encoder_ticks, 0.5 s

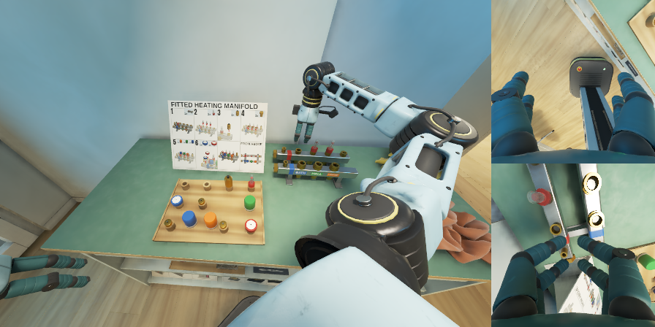R joints 56 96 -47 89 -87 99 54, 370 -570 182, 0 -1 -100, -50 86 -1, 13, tips 19 -16 130, 19 13 129, -19 14 129, -19 -14 129. L joints 81 54 -61 126 -82 111 -18, 368 183 208, 0 0 -100, 0 -100 0, 112, tips 19 66 131, 19 -66 131, -19 -66 131, -19 66 131. Torso joints 606. Base. Head -41 44. Camera 114 -56 550, 54 -48 -69, -66 -75 0
2685,3145,1510,3064,1058,3172,2665,13,19,-16,130,19,13,129,-19,14,129,-19,-14,129,2965,2664,1355,3477,1118,3306,1838,112,19,66,131,19,-66,131,-19,-66,131,-19,66,131,606,0,0,2048,1578,2545

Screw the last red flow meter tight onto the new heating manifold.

2670,3042,1527,3317,1045,3174,2463,22,19,-19,131,19,19,131,-19,19,131,-19,-19,131,2965,2664,1355,3477,1118,3306,1838,112,19,66,131,19,-66,131,-19,-66,131,-19,66,131,606,0,0,2048,1579,2545
